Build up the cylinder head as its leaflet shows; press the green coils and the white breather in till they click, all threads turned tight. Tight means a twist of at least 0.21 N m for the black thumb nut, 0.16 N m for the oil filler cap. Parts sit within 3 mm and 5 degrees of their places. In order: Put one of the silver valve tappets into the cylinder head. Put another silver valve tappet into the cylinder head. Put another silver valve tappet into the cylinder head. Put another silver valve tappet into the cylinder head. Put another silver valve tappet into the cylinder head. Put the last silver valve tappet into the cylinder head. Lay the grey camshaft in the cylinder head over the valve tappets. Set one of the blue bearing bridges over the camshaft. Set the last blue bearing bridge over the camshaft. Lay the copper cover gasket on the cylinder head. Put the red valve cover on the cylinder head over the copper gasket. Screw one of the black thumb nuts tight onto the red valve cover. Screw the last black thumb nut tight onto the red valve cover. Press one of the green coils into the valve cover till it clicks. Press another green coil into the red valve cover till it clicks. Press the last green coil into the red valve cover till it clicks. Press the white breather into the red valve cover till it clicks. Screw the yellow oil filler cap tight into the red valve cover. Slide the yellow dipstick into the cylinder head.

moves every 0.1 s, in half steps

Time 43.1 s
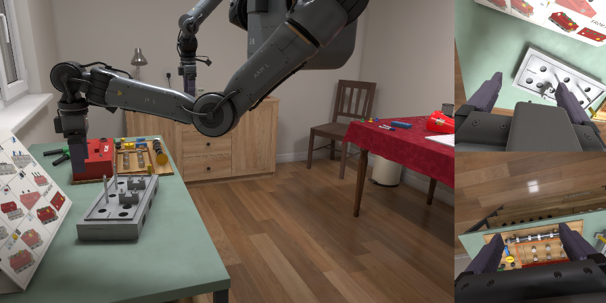C517 R452554633500600500531500405094e505431625 L404571454500600500469500595094e490534441

hold
L501500497500498500500
L502504486503488501500
L509512467507470501500
L515518444510452502500
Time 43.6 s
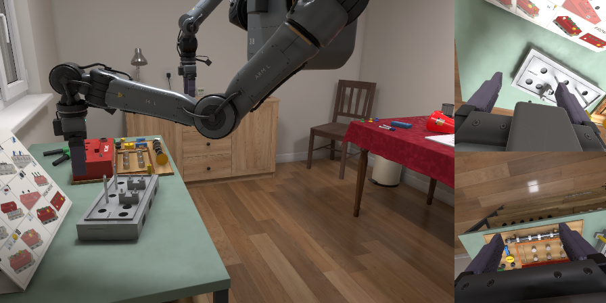C517 R452554633500600500531500405094e505431625 L404572450499600503459497591094e492536439

L523522420512434503500
L534526395514414502500
L547528373516396501500
L566530346517382503500
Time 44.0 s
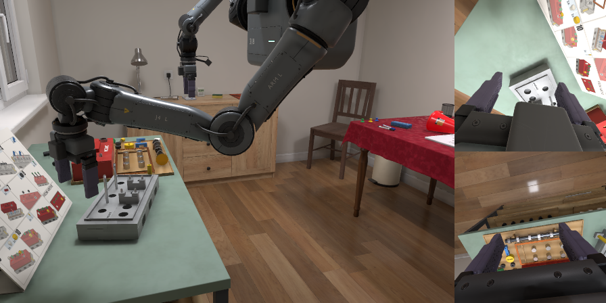C517 R452554633500600500531500405094e505431625 L412578428493599511412488547094e500543431

L593528320518370505500
L624524305514372506500
L643516313508394507500e611538453
L656510336499428507500e615532467
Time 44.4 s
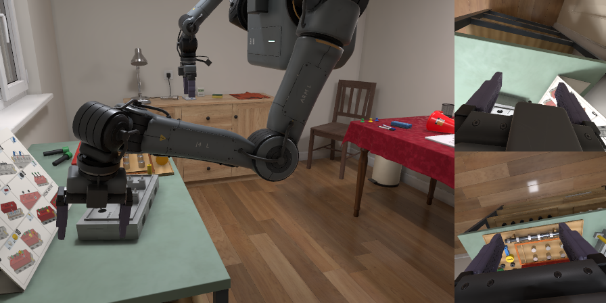C517 R452554633500600500531500405094e505431625 L438583386477597508412483456094e522552419

L666502360488462503500e617524475
L671494380479488497500e617516484
L672484397474508492500
L669474412472520487500
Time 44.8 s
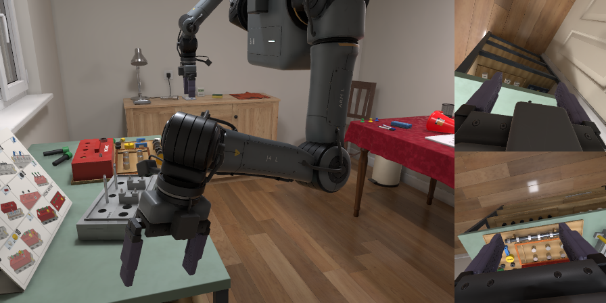C517 R452554633500600500531500405094e505431625 L476581359476597492420475446094e547556416

L665462423469526482500
L655450434468528480500
L639444446470526479500
L621440457473526475500
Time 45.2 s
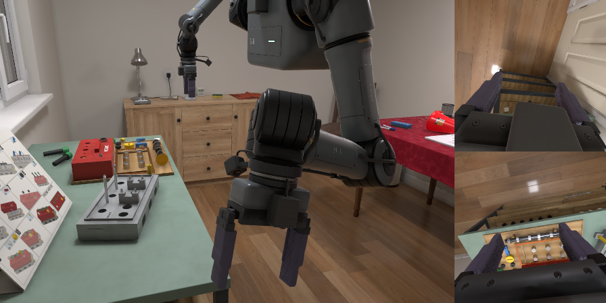C517 R452554633500600500531500405094e505431625 L510570344485595473409476467094e569554415

L603438466475524476500
L584442475479520479500
L565452482482516482500
L548464488489512486500
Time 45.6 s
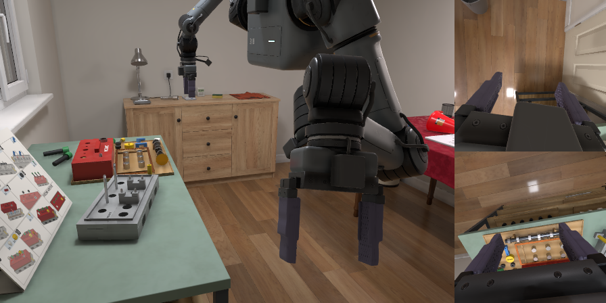C517 R452554633500600500531500405094e505431625 L529557338495591459402487485094e583549415

L528476493493506490500
L512488497496502495500
hold
hold
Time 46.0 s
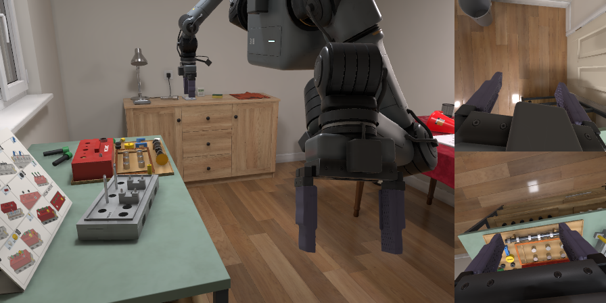C517 R452554633500600500531500405094e505431625 L533554337497589455401491488094e586548415

hold
hold
B500497502
B500486507
B501472515
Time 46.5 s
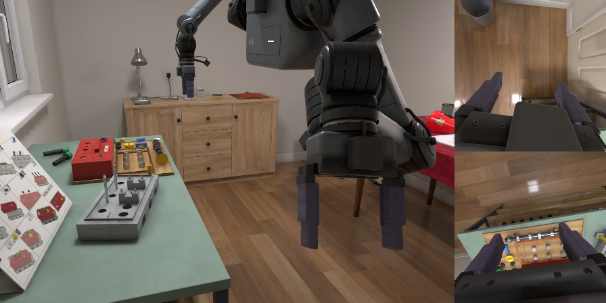C517 R449554635500600500532500405094e504431627 L535553340498589455401491487094e586548418

B501459523
B501449528
B502443530
B502442531
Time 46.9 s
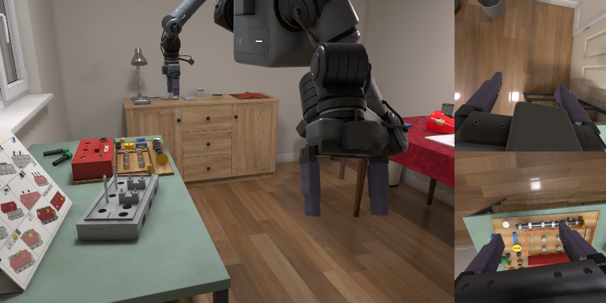C517 R429554649500600500540500408094e486431644 L540554362502590456403491478094e585548442

B502445530
B502452527
B501463521
B500476513
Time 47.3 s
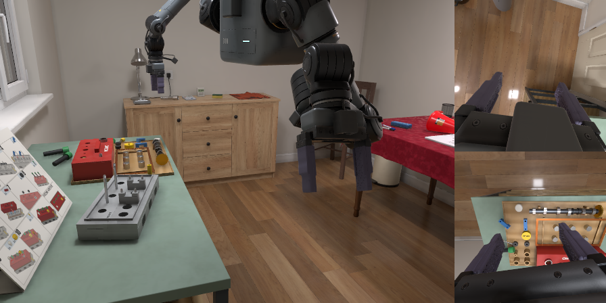C517 R412553658500600500547500412094e466431659 L543554380505590456405491471094e581548466

B500490506
hold
hold
hold
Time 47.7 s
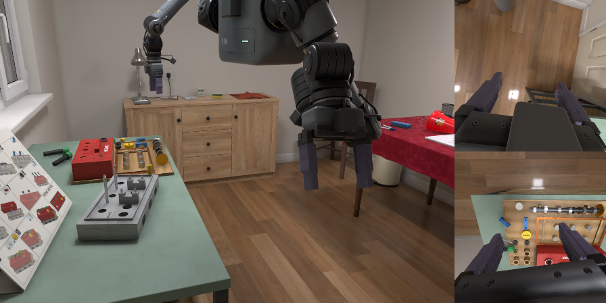C517 R410554658500600500548500412094e463431661 L544554382506589456405491470094e581548469

hold
hold
hold
R500504500 L500504500
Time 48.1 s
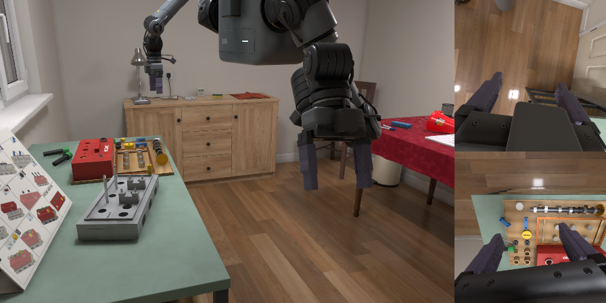C517 R410554659500600500548500412094e464431661 L543554382505589456405491470094e581548469

R500516500e500516500 L500516500e500516500
R500532500e500534500 L500532500e500534500
R502544499e498544501 L500544500e499542502
R500548500e496544501 L500548500e497542505
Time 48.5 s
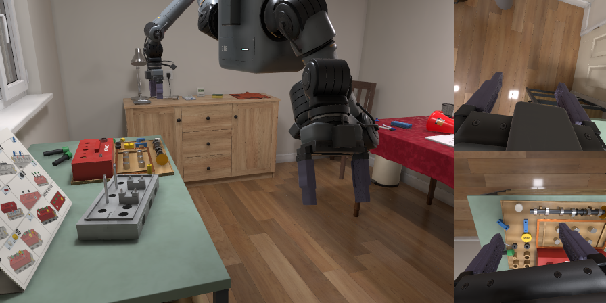C517 R410562659500600500548500412094e463437661 L543562382505590456405491470094e581554469

R500546500e496544501 L500546500e499542504
R500538500e502538499 L500538500e501540498
R500522500e507528496 L500522500e506532490
hold
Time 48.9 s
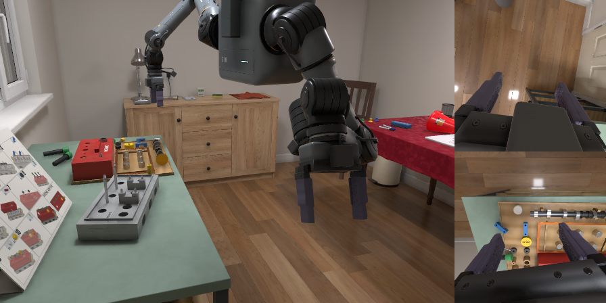C517 R410569659500600500548500412094e463445661 L543569382505589456405491470094e581562469

R500500500
hold
hold
L500502500
hold
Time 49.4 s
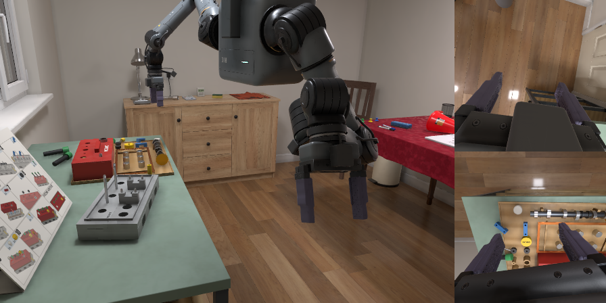C517 R410569659500600500548500412094e464445661 L543569382505590456405491470094e581563469

R500502500500498500500
R501506498500492500500e502508506
R503510495498484501500e505516511
R504514491498478499500e506522513
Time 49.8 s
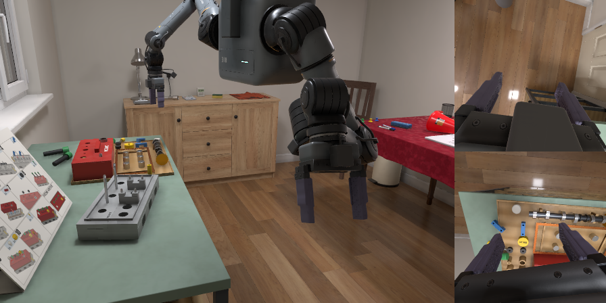C517 R410570658500600499555499417094e464447662 L543569382505590456405491470094e581562469

R503516489498472499500e506528515
R502520483496466501500e507532517
R503524481496458501500e505536519
R502526477496452499500e501544520
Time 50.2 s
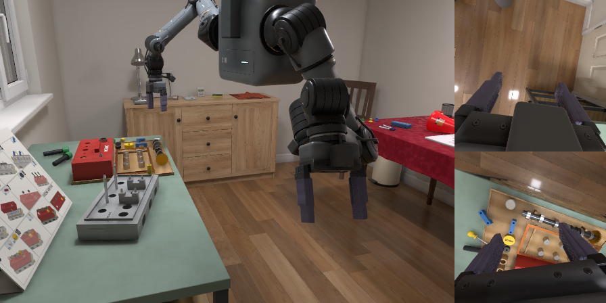C517 R411575654501600496577497436094e465454666 L543569382505589456405491470094e581563469

R498526471496446499500e501546520
R497526466496440501500e496550518
R496526462494436502500e494554516
R493524458494432502500e491552513
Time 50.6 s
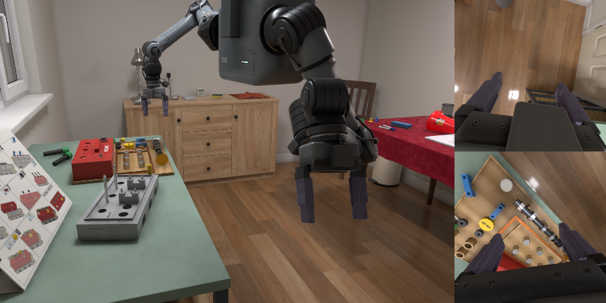C517 R410581646503600493598496479094e465465670 L543569382505590456405491470094e581562469

R488522456497428503500e486552510
R485518454497426503500e481554507
R481512453497424505500e478550504
R480508456497424505500e472544497
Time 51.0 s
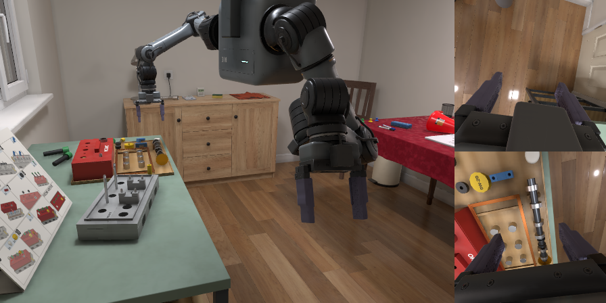C517 R406584636504600493593499536094e461477671 L543569382506590456405491470094e581562469

R478504458499424504500e472538497
R477500461502426506500e472534495
R475496463502430506500e469528492
R477496467502436506500e470526489
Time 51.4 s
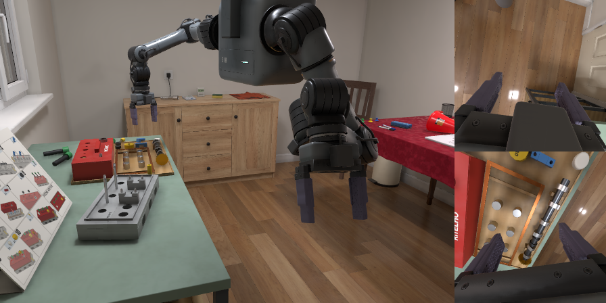C517 R401584627503600495560502580094e454485670 L543569382505589456405491470094e581562469

R478492471502442506500e475522490
R481490476503448503500e475514490
R480490481503454503500e477510492
R484490486503462503500e481508493
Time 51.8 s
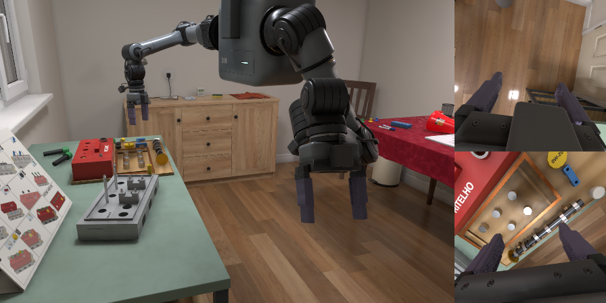C517 R397582622501600498525501597094e449488668 L543569382505590456405491470094e581563468

R489492489503472503500e486506495
R492494492503482503500e490502494
R495498497502492501500e495502495
R498500501500498500500
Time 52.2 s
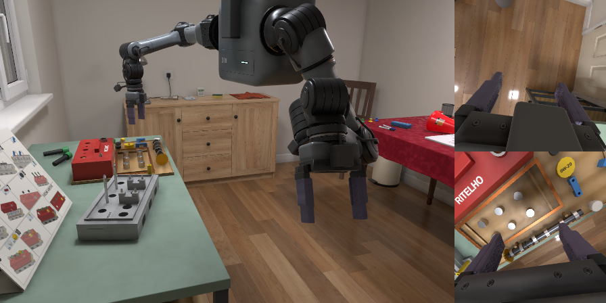C517 R395581621500600500514500599094e446489667 L543569382505589456405491470094e581563469

hold
hold
R502500499500500500500
R502506499
R500522500
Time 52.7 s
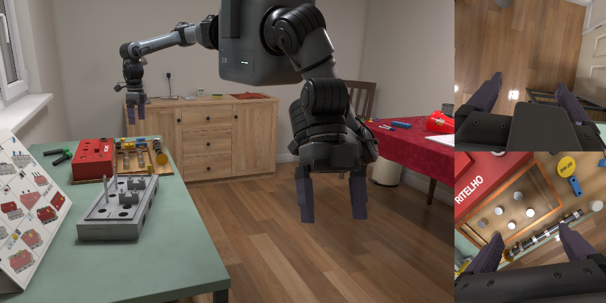C517 R395581621500600500514500599094e447489667 L543569382505590456405491470094e581563469

R499542498500500500461
R499564498
R502578499500500500460
R502582499500500500460
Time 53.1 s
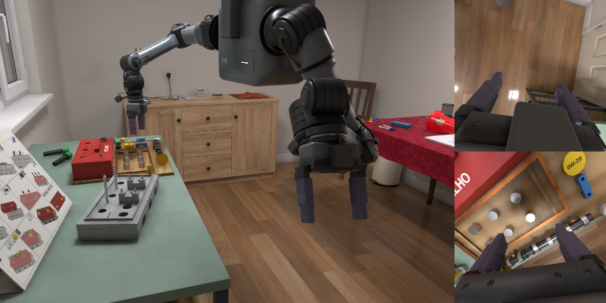C517 R395595621500600500514500599077e442491665 L543569382505590456405491470094e581563468

R500576500500500500469
R498562501
R500542500
R500520500
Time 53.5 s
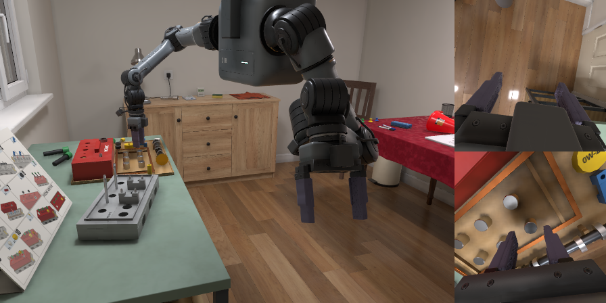C517 R395608621501600500514500599046e437493661 L543569382506589456405491470094e581563468

R500504500
hold
hold
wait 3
R499500498
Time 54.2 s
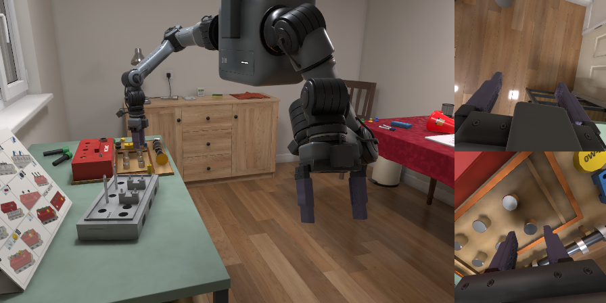C517 R395609621500600500514500599046e437494661 L543569382505590456405491470094e581563469

hold
hold
hold
R501516502
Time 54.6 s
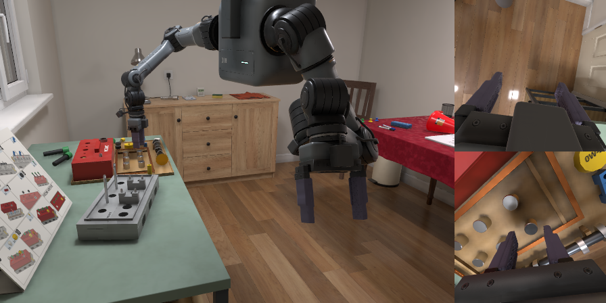C517 R395610620500600500514500599046e436494661 L543569382505590456405491470094e581563469

R501532502501500502500
R501534502
R500528500
R500518500
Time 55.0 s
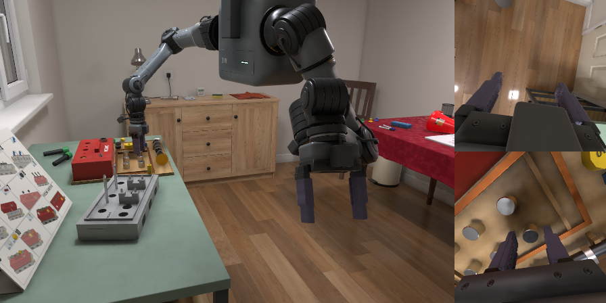C517 R395617621500600500514500599046e434496659 L543569382505590456405491470094e581563469

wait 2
R500498500500500500493
hold
R500500500
hold
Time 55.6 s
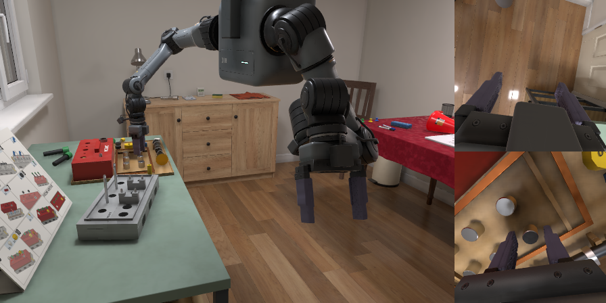C517 R395617621500600500514500599041e434496659 L543569382505590456405491470094e581563469

hold
R500500500500500500493
hold
R500500500500500500493
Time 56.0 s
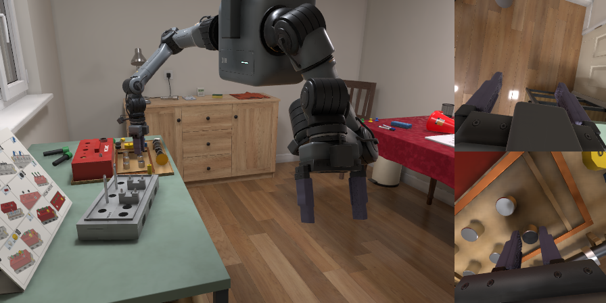C517 R395617621500600500514500599032e434496659 L543569382505590456405491470094e581563469

hold
R500500500500500500493
hold
R500500500500500500493
R500500500500500500504
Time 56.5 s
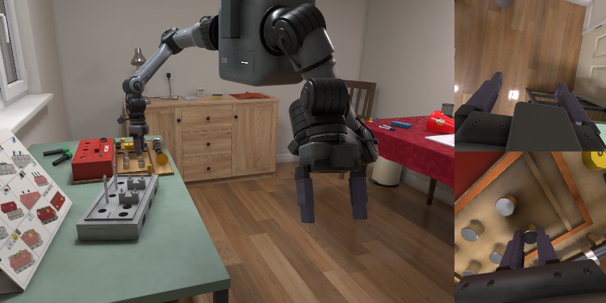C517 R395617621500600500514500599025e434496659 L543569382505590456405491470094e581563469

hold
hold
hold
hold
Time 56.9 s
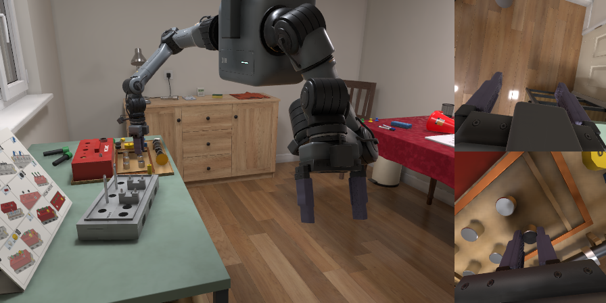C517 R395617621500600500514500599025e434496659 L543569382505590456405491470094e581563469

hold
hold
R499474498
R502450491
R507444473
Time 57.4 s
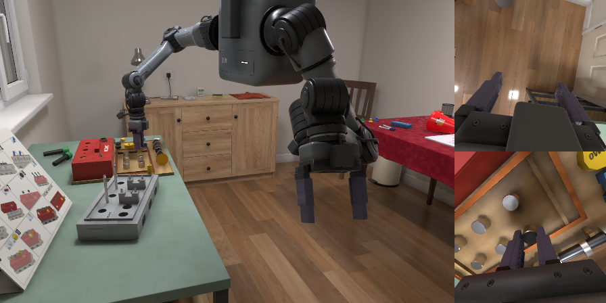C517 R396610619499600500514500599025e436494661 L543569382505590456405491470094e581563468

R514448451
R519458426
R526472406e462506473
R528482397e445506459
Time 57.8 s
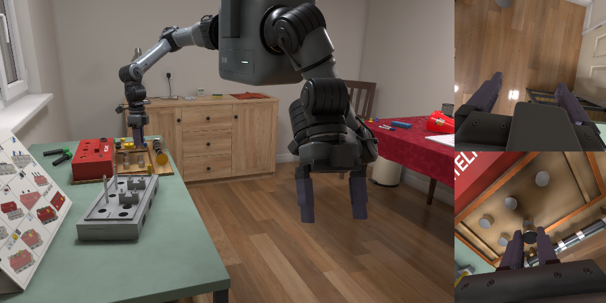C517 R401601601499600500514500599025e432494658 L543569382506589456405491470094e581562469

R528490397
R527492395
R532494396
R529494395
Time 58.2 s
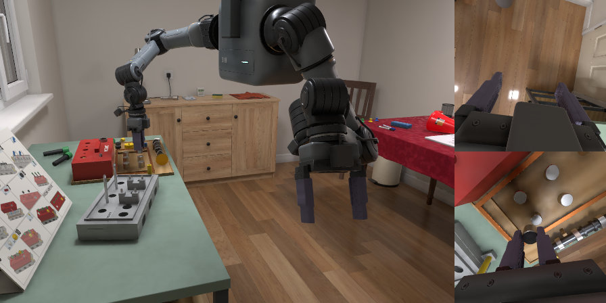C517 R407600578499600501514499599025e419497645 L543569382506589456405491470094e581562469

R527492395
R527492395e443514406
R529494395e448512400
R529492395e455510396
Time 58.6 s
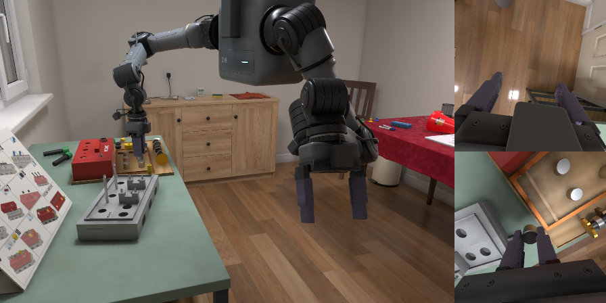C517 R413598555500600500514500599025e406501624 L543569382506589456405491470094e581562469

R530492397e461498388
R529494395e468490382
R526496398e480498387
R524508415e491510407
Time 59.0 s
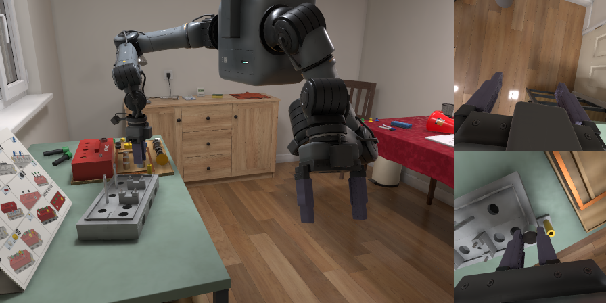C517 R420597532500600500514500599025e399500598 L543569382506589456405491470094e581562469

R518520435
R510532462
R504536484
R499522498498500501500
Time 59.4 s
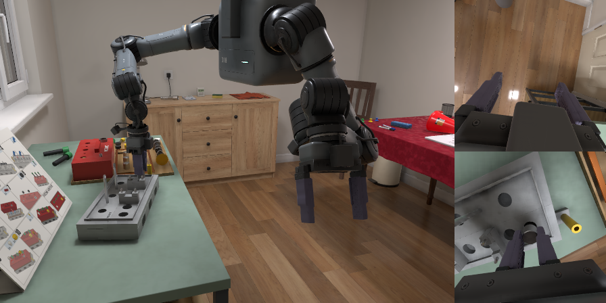C517 R422604525500600500514500599025e400505587 L543569382506589456405491470094e581562469

R501506502
L500500500
hold
R498502501
R498512501
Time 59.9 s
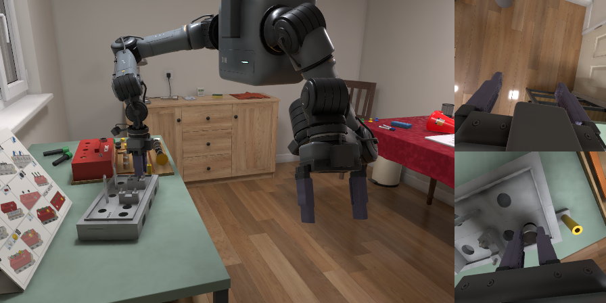C517 R422605525500600500514500599025e400506588 L543569382505590456405491470094e581563469

R499522498
R501526498
R500524500
R500514500
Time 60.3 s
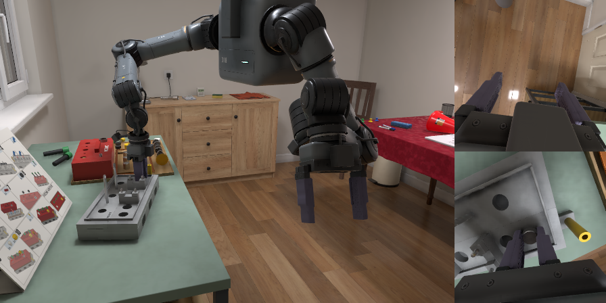C517 R422610525500600500514500599025e400509587 L543569382505590456405491470094e581563469

hold
hold
R500502500499500498511
hold
hold
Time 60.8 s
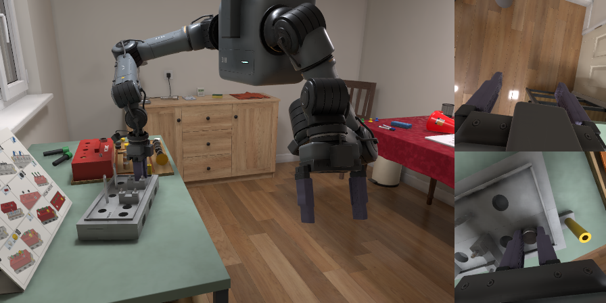C517 R422610525500600500514500599030e400509587 L543569382505590456405491470094e581563469

hold
hold
hold
R501478502
R498456507
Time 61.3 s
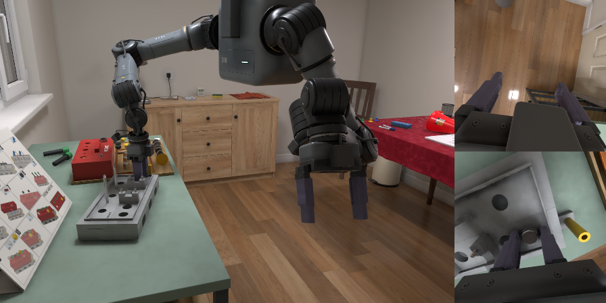C517 R422608525500600500513500599036e400508588 L544569382505590456405491470094e581563469

R485454523
R475464546500500500503
R463476570e500470577
R453488587500500500507e508472589
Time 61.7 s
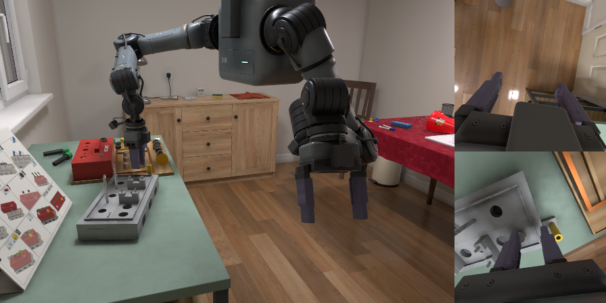C517 R417600534500600500514500599036e399502600 L543569382505590456405491470094e581563469

R449492595
R449492595500500500510
R449494595
R449496595
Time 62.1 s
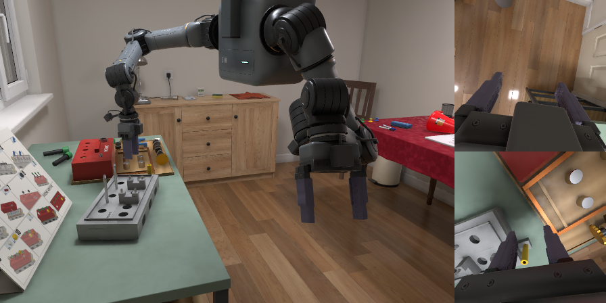C517 R405598556500600499514500599046e405497622 L543569382505590456405491470094e581563469

R450500597
R451508594
R459524579
R469538560e518500526
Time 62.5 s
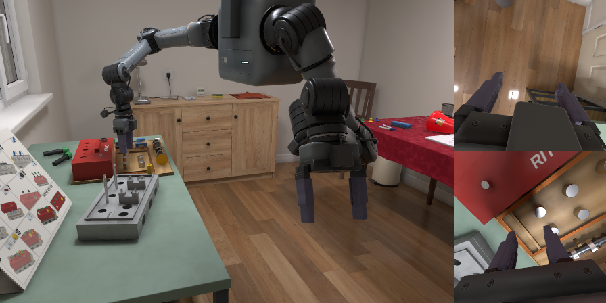C517 R395600574500600500514500599046e413496638 L543569382505590456405491470094e581563469

R481546536
R490544515
R497528505
hold
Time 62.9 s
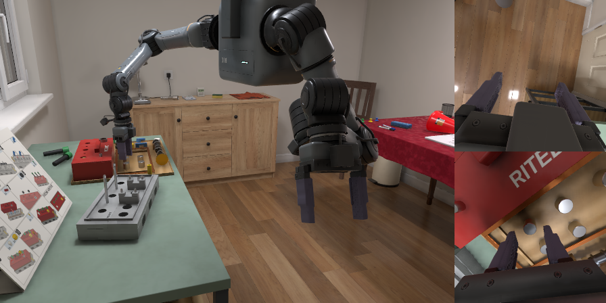C517 R392609581500600500513500599046e413498638 L543569382505589456405491470094e581563469

hold
hold
R499516498
R499532498
